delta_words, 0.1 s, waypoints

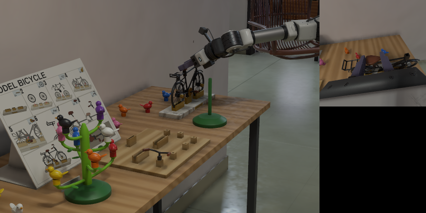R 87 460 1980, -73 49 48, 49 -12 87, 41. Camera 637, -1 30 95, 100 2 0

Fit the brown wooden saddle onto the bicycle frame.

R left 5 away 3 cw 1 close 10
